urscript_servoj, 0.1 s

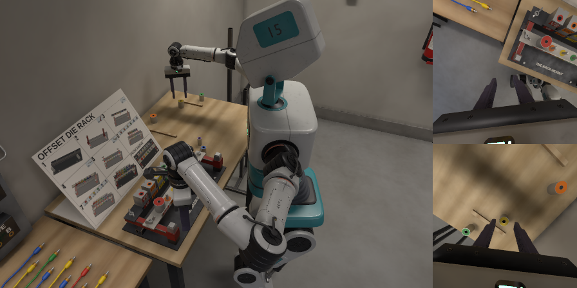R joints 91 64 -89 54 -90 93 -110, 493 -581 74, 0 1 -100, 99 17 0, 52. L joints 127 76 -103 122 -70 104 -122, 336 334 192, 0 0 -100, 18 -98 0, 47. Torso joints 312. Base. Camera 198 962 1004, 5 -77 -63, -100 -5 -1
servoj([1.5963, 1.1224, -1.5505, 0.9464, -1.5764, 1.6187, -1.9129]) # right
rq_move(151) # right
servoj([2.2121, 1.3249, -1.7963, 2.1320, -1.2205, 1.8198, -2.1261]) # left
rq_move(162) # left
set_torso([0.312])
set_base([0.000, 0.000, 0.0000])

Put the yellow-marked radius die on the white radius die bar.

servoj([1.5962, 1.1194, -1.5520, 0.9435, -1.5844, 1.6116, -1.9168]) # right
set_base([0.000, 0.000, -0.0001])
